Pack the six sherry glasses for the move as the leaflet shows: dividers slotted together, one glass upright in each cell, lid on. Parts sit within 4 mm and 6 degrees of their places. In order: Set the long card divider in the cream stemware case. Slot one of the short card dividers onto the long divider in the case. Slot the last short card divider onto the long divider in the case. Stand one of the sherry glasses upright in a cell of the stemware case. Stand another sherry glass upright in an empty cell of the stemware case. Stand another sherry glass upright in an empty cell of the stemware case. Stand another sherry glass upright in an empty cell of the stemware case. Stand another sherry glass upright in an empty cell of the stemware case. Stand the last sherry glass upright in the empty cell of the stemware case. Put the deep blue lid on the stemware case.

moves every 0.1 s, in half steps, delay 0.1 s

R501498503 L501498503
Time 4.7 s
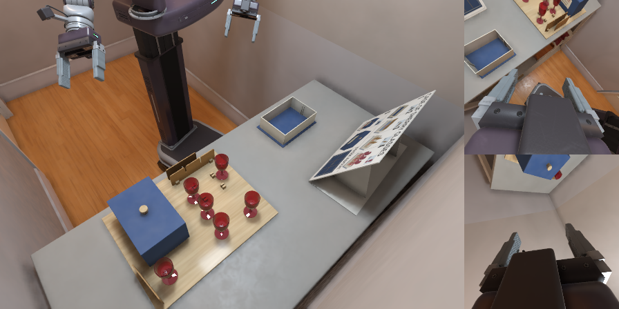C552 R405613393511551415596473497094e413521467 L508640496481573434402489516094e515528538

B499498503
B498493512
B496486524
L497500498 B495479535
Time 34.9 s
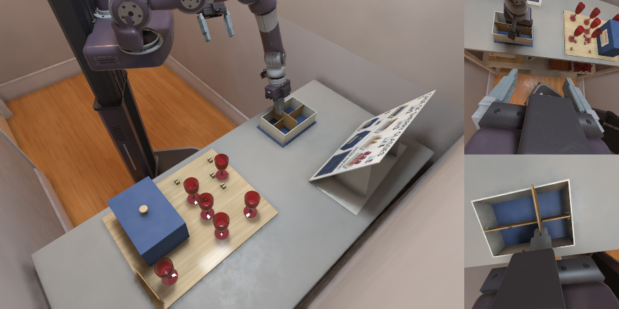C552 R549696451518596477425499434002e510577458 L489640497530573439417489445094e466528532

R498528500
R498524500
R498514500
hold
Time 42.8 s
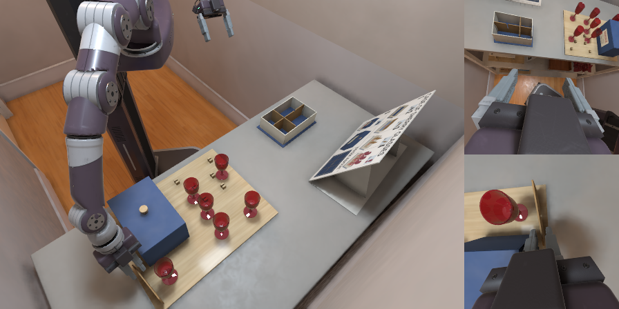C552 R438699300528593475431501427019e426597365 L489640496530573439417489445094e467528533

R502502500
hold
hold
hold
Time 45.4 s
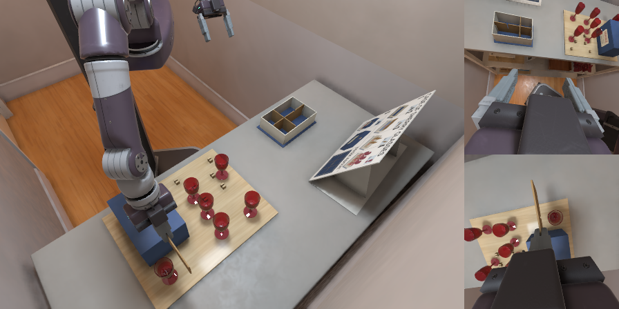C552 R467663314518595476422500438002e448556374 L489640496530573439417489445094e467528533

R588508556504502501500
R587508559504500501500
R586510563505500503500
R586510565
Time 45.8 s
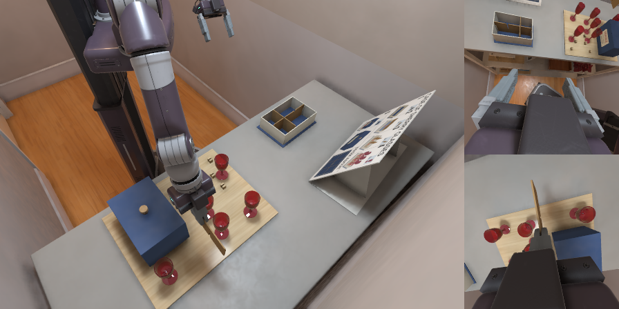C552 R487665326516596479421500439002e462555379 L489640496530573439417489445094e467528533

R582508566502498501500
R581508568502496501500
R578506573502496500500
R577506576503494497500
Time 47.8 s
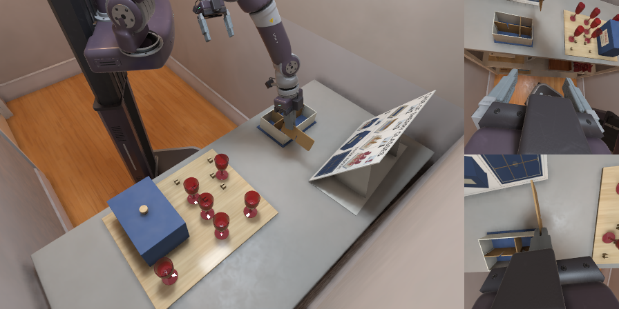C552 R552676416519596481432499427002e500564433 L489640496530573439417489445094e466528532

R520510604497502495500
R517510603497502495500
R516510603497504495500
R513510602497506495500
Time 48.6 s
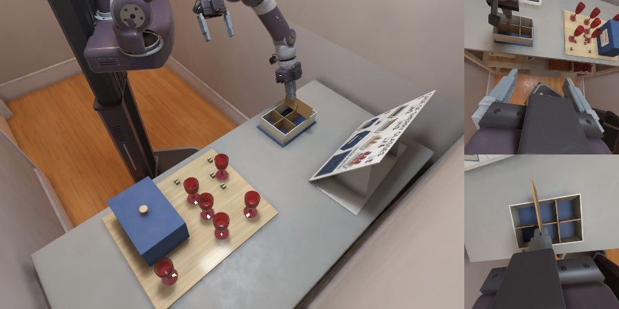C552 R560681461524593472426499432002e500578463 L489640497530573439417489445094e466528532

R500500516500502498500
hold
hold
hold
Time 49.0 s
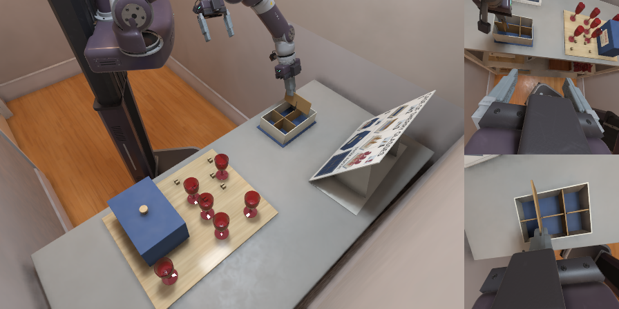C552 R561682464525593471425499433002e500579465 L489640497530573439417489445094e466528532

hold
R498498499
hold
R496498499
hold
R498498499
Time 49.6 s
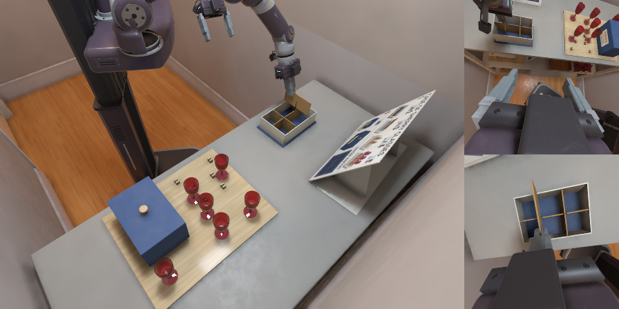C552 R560682464525593471425499433002e500579465 L489640497530573439417488445094e466528532

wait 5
R498512500
R496524501
R496526501500500500500
R498522500
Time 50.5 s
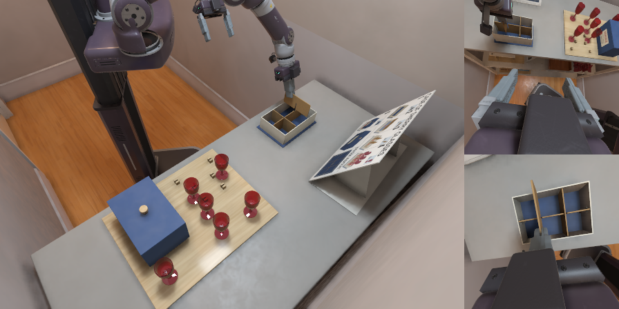C552 R560685464524593471425499433002e500583465 L489640497530573439417489445094e466528532

R498520500
R498520499
R498522499
R498522500
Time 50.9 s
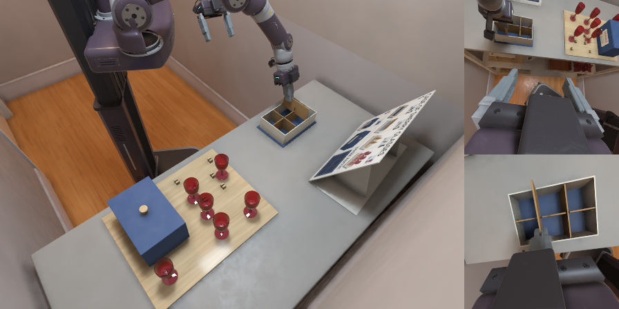C552 R560691464524593471425499434002e500588465 L489640497530573439417489445094e466528532

R498520500
R498520500
R498524500
R500526500
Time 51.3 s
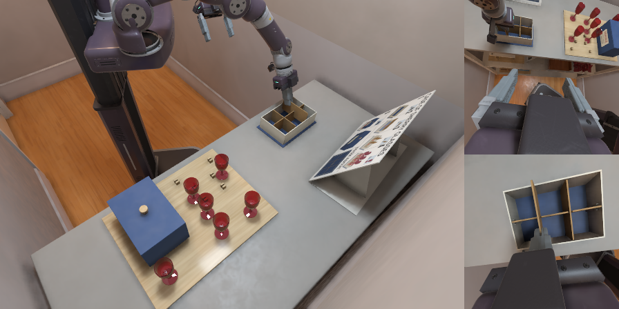C552 R560696464524593471425499434002e501593465 L489640497530573439417489445094e466528532

R500528498
R498524499
R498514500
hold
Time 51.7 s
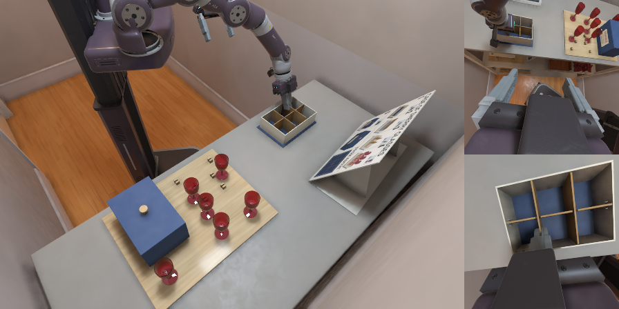C552 R560701464524593471425499434002e501597465 L489640497530573439417489445094e466528532

hold
hold
hold
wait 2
R498502499500500500514
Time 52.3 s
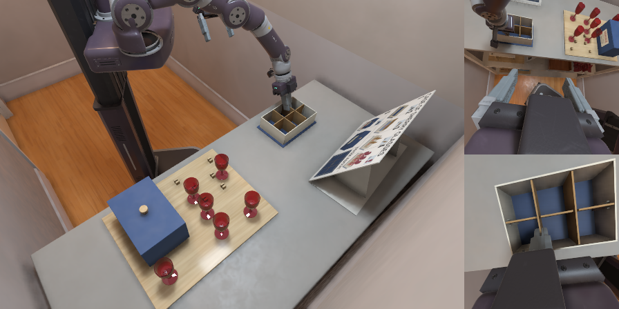C552 R560702464524593471425499434002e501598465 L489640497530573439417489445094e466528532

hold
hold
R498496500
R496484501
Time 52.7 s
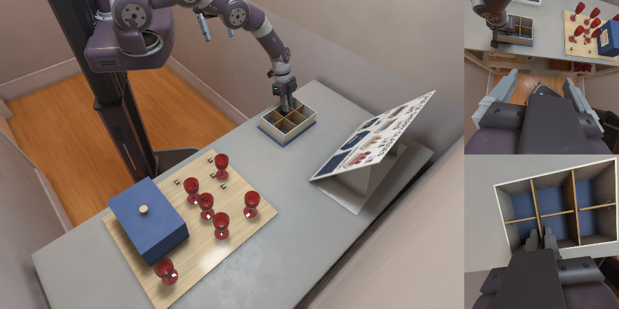C552 R560702464524593471425498434016e501598465 L489640497530573439417488445094e466528532

R496462501
R492450492500494500540
R480452476502480500540
R468462463500470502531
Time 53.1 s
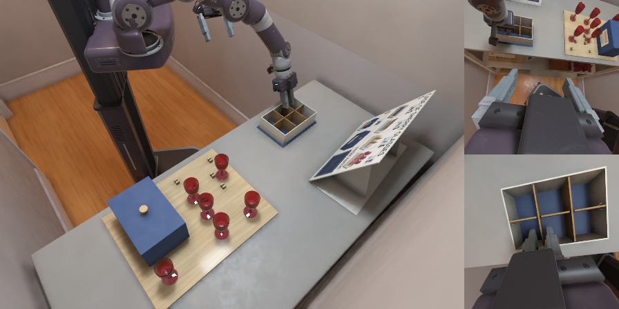C552 R559695463526592472428499431052e500587463 L489640497530573439417488446094e466528532

R462472456500466502500
R460480454500462502500
R460486454500462502500
R458488455500464502500
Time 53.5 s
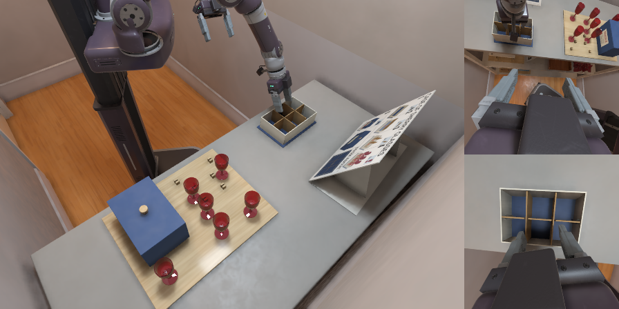C552 R551689454532593481450500414068e495576455 L489640497530573439417488446094e466528533

R455490453499464502500
R453490452499464502500
R450490449500464502500
R444488442500464502500
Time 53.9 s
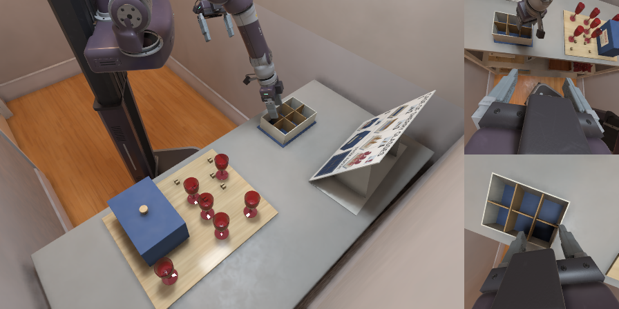C552 R542687444534594491476500403068e487571445 L489640497530573439417488446094e466528533

R434486432497466503500
R428486425497472503500
R427486423500482502500
R427486423501492504500e465476449
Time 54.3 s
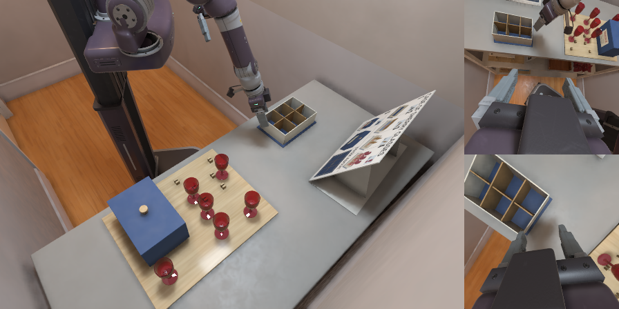C552 R529684431534594499498499400068e478568436 L489640496530573439417488446094e467528533

R427486421499500504500e477470450 Le494500500
R424488420499512504500e476472452
R422486419499524504500e470474456 Le496500501
R424484418499532504500e469476458 Le498500500
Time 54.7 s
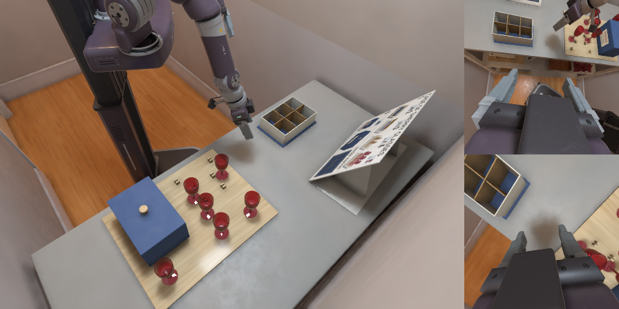C552 R512681413533595500496501400068e468561422 L489640496530573439417488446094e466528533

R424488418499536504500e469482458 Le496500501
R429492421499538502500
R435498430499536504500
R447504443499530504500
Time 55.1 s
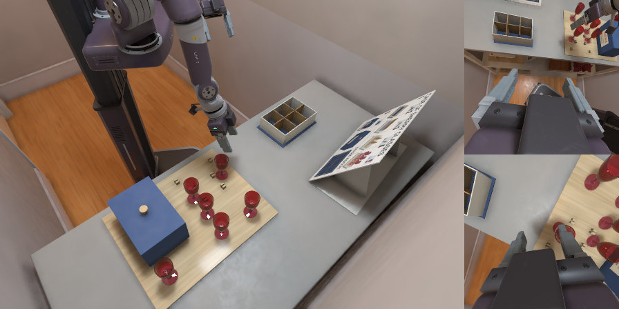C552 R498679398531595493474501403068e463558416 L489640496530573439417489446094e466528533

R466510463499520502500
R483510480499512502500
hold
R498500499
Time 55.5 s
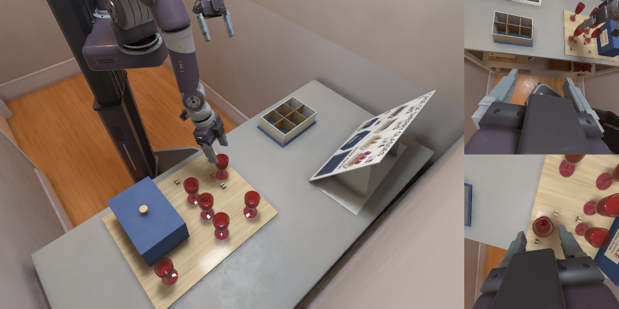C552 R490681389527596489460501409068e459559411 L489640496530573439417489445094e466528533

hold
hold
hold
hold
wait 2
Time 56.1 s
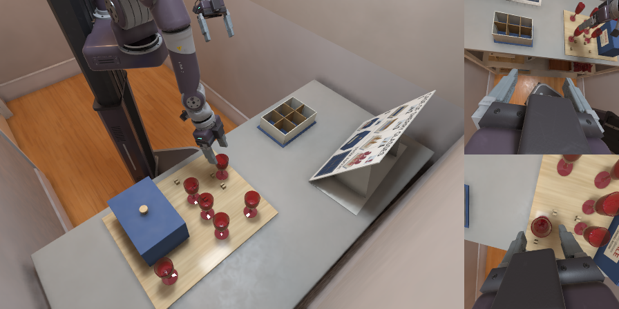C552 R490681389527596488459500409068e459560412 L489640496530573439417489445094e466528533

hold
R499498502
hold
R499498502
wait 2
R502512501500500498500
R508526498
R510532498e518530483
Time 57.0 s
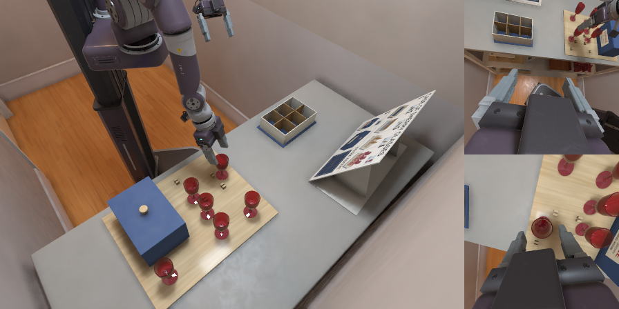C552 R491684389528595488459501409068e461562410 L489640496530573439417489445094e466528533

R510534498e518530483 Le500500500
R509528496
R505520497
hold
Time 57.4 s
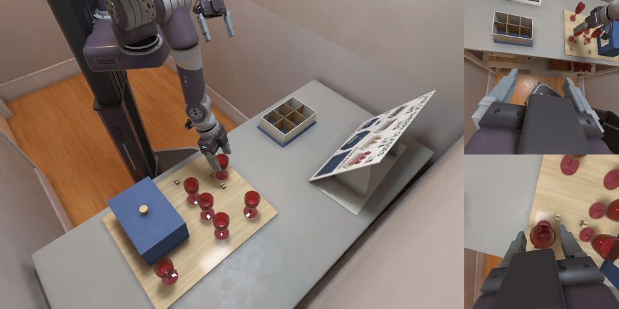C552 R493691388528595488459501409068e464568408 L489640496530573439417489445094e466528533

R499500502
hold
hold
hold
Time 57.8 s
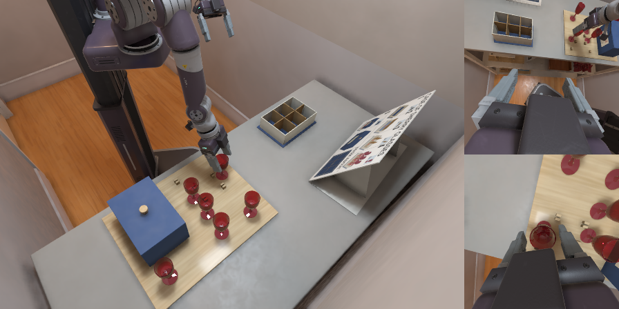C552 R493691388528595488459501409068e464569408 L489640496530573439417489445094e466528533

R498498500500498500477
hold
hold
R499498502500500498496
hold
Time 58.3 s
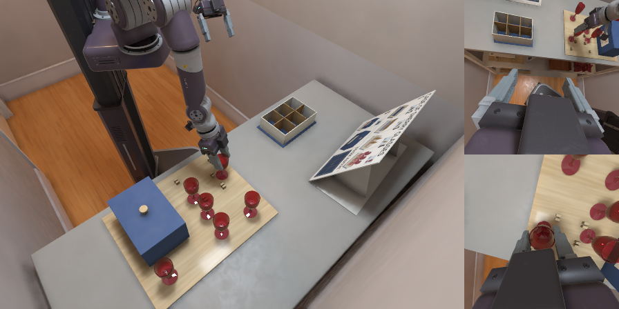C552 R493691388528595489460501408048e464569408 L489640496530573439417489445094e466528533

R498498500500502500495
hold
hold
R498474500
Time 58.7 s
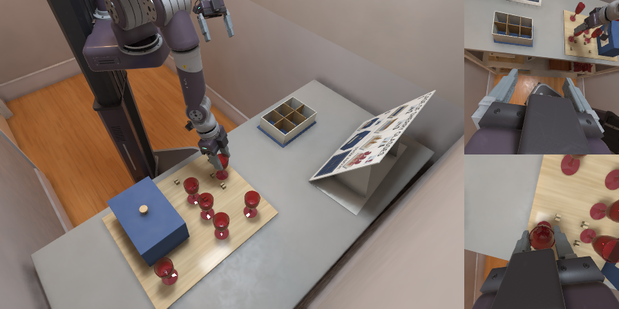C552 R493691388528595488459501409048e464569408 L489640496530573439417489445094e466528533

R503452505e508452500 Le498500500
R524444523500508500500e521446519 Le496500501
R546446544500516500500e526454547 Le496500501
R564458565e533468558
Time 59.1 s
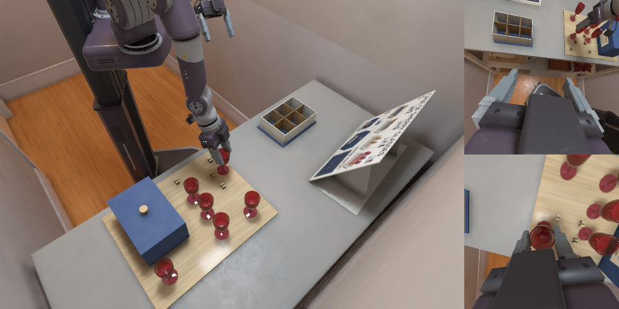C552 R497682391527595486455500411048e467559413 L489640496530573439417489445094e465529533

R571472579500496500500
R575480584500480500500
R571482587502470500500
R572484591502466500500
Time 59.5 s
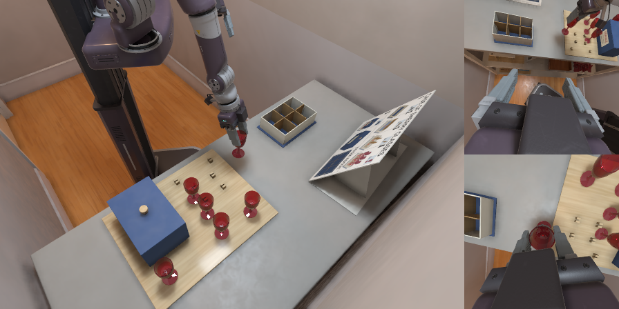C552 R510677404527595487458499409048e471557422 L489640497530573439417489445094e465528533

R571482596500466498500
R568482598500468498500
R566480601500470500500
R565482601502472500500
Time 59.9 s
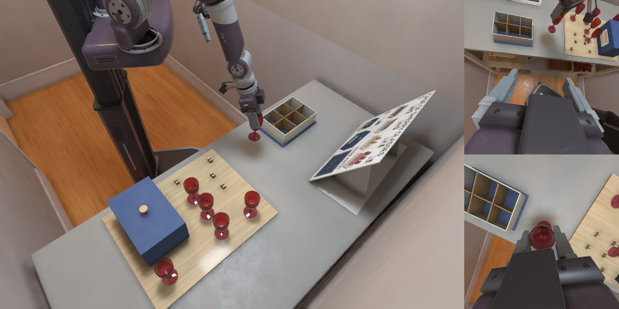C552 R526673424529595494484499401048e478556434 L489640496530573439417489445094e465528532

R562482598501474498500
R556488591501476498500
R549496579502480500500
R532508554502486500500
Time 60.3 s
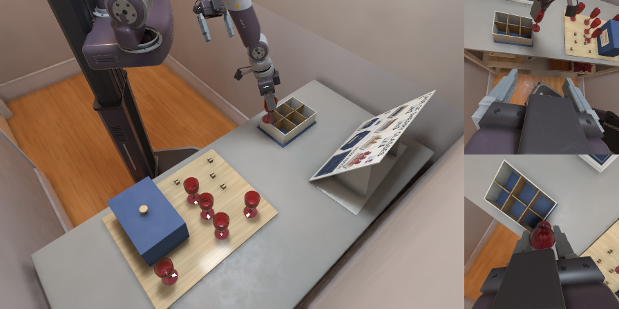C552 R540671443530595500502499400048e484558443 L489640497530573439417489445094e465528532

R516514531502492500500
R506508515
R499500504500498498500
hold
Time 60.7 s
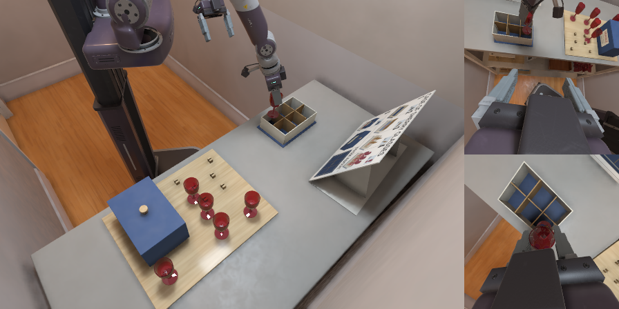C552 R543673448529596502507500400048e486561445 L489640497530573439417489445094e465528533

R498498500
hold
hold
hold
hold
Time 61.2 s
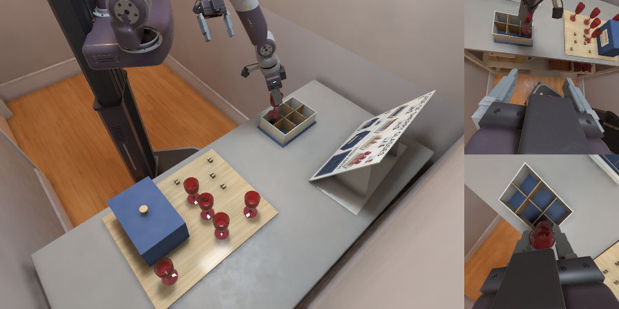C552 R543673448530595502508499400048e486561445 L489640497530573439417488445094e465528533

hold
R498520500502500501500
R500546498
R500568498502500500500
R500574500
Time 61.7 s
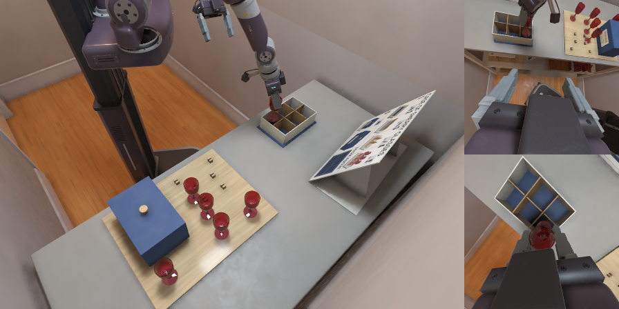C552 R544682448529596503508501400048e489568444 L489640497530573439417489445094e465528533

R498562500
R496542501
R496520501
hold
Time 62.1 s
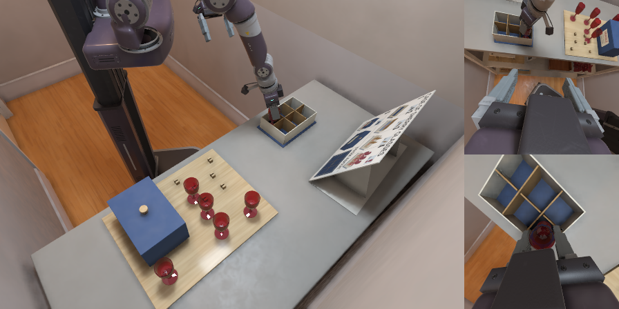C552 R543692448530595503508501400048e491577444 L489640497530573439417489445094e465528532

R498500500
hold
R498500500500500500510
R498500500500500500507
hold
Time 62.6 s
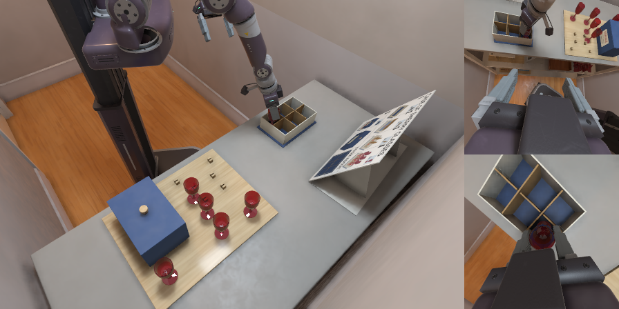C552 R543693448529595503508501400057e491577444 L489640497530573439417488445094e465528533

R500498500
R498494500
R498476500
R495456495500502500500
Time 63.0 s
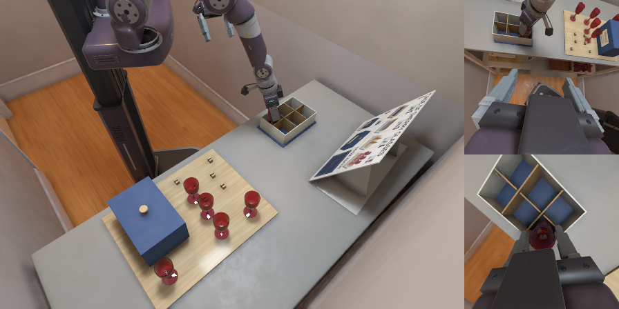C552 R543692448529595503508501400055e491575444 L489640497530573439417488445094e465528533

R475452473500508500500
R452458450500514500513
R437472431498518500500
R429486421499522502500
